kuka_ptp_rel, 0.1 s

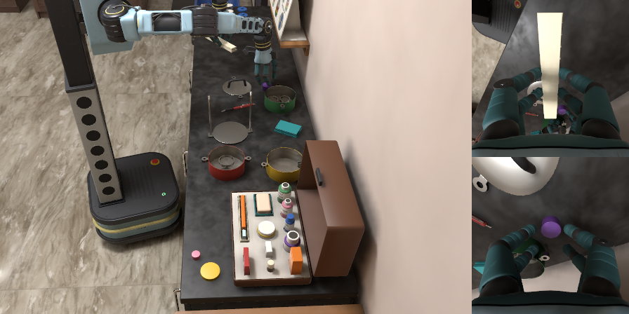R joints 95 23 -121 62 98 -65 -7, 613 -216 53, 12 -12 -99, 71 71 0, 39, tips 19 -28 131, 19 28 131, -19 28 131, -19 -28 131. L joints 106 7 -110 81 -72 75 91, 475 -23 150, 0 0 -100, 93 38 0, 20, tips 19 18 130, 19 -18 131, -19 -18 130, -19 18 130. Torso joints 710. Base. Camera 28 -1625 1013, 23 70 -68, 95 -30 0

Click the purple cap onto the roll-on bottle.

R: PTP_REL {A1 -0.68, A2 -0.33, A3 -0.02, A4 -0.70, A5 -0.11, A6 0.41, A7 -0.17}
R: GRIP(38.8)
L: GRIP(5.0)
